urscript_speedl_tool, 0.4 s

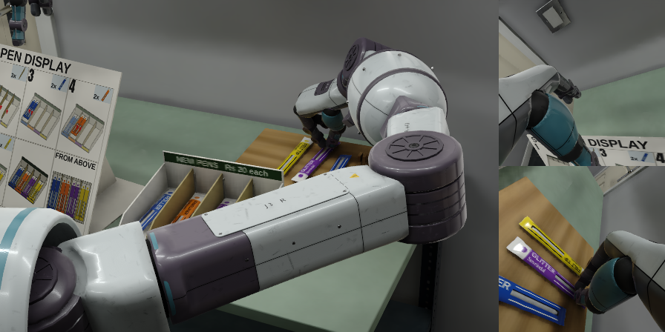R 111 816 1439, 16 93 33, -85 -4 53, 0, tips 21 49 152, 26 66 155, 9 54 86. L -421 531 1416, 0 100 0, -9 0 -100, 119, tips 22 14 152, 30 -130 154, 6 -130 154. Base. Camera 852, -3 52 86, 100 5 0

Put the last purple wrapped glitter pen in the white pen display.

speedl(in_tool([-0.070, 0.005, 0.029, 0.00, 0.00, 0.00]), a=5) # right
rq_move(255) # right
set_thumb([0.000, 0.000, 0.000]) # right
set_index([0.000, 0.000, 0.000]) # right
set_middle([0.000, 0.000, 0.000]) # right
speedl(in_tool([0.000, 0.000, 0.000, 0.00, 0.00, 0.00]), a=5) # left
rq_move(0) # left
set_thumb([0.000, 0.000, 0.000]) # left
set_index([0.000, 0.000, 0.000]) # left
set_middle([0.000, 0.000, 0.000]) # left
set_base([0.000, 0.000, 0.000])
